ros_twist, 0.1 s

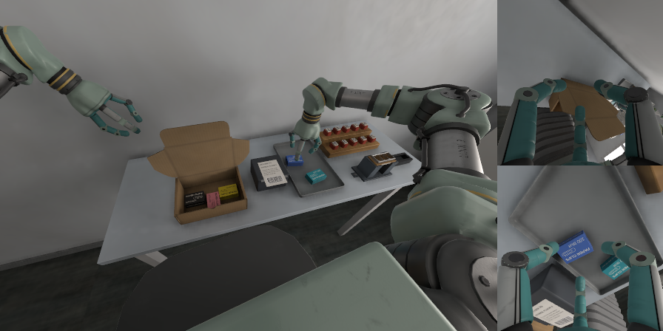R 496 -405 75, -1 0 -100, -98 -22 1, 74, tips 0 -45 147, 39 22 147, -39 23 146. L 640 161 238, 0 -45 -89, 83 -49 25, 50, tips 0 33 147, 29 -16 147, -28 -16 147. Base. Head -20 48. Camera 101 -29 547, 62 -23 -75, -35 -94 0

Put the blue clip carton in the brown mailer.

right_twist: {linear: {x: -0.002, y: 0.004, z: -0.009}, angular: {x: 0.00, y: 0.00, z: 0.00}}
right_gripper: {position: 0.074}
right_thumb: {thumb_x: 0.000, thumb_y: 0.000, thumb_z: 0.000}
right_index: {index_x: 0.000, index_y: 0.000, index_z: 0.000}
right_middle: {middle_x: 0.000, middle_y: 0.000, middle_z: 0.000}
left_twist: {linear: {x: 0.000, y: 0.000, z: 0.000}, angular: {x: 0.00, y: 0.00, z: 0.00}}
left_gripper: {position: 0.050}
left_thumb: {thumb_x: 0.000, thumb_y: 0.000, thumb_z: 0.000}
left_index: {index_x: 0.000, index_y: 0.000, index_z: 0.000}
left_middle: {middle_x: 0.000, middle_y: 0.000, middle_z: 0.000}
cmd_vel: {linear: {x: 0.000, y: 0.000}, angular: {z: 0.00}}
head: {pan: 0.00, tilt: 0.00}
